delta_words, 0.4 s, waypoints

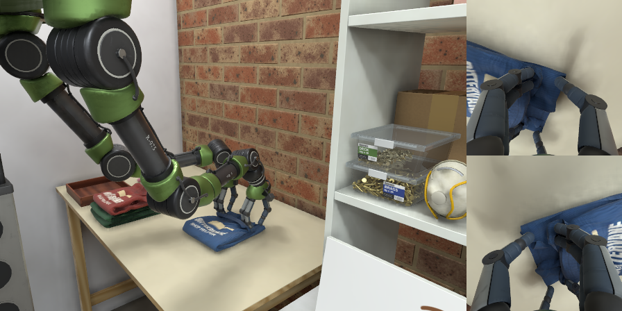R 73 549 1100, -10 99 -8, -83 -13 -54, 32, tips 0 -25 146, 12 24 147, -12 24 147. L -32 549 1216, -10 99 -9, 59 13 79, 33, tips 0 25 145, 12 -24 146, -12 -24 146. Base. Camera 587, 0 27 96, 100 0 0

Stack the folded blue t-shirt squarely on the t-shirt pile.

R right 21 up 14 away 20 tipaway 8 tipright 10 open 1t500500500i500500500m500500500 L right 21 up 14 away 20 tipaway 8 tipright 10 close 1t500500500i500500500m500500500 B500500501
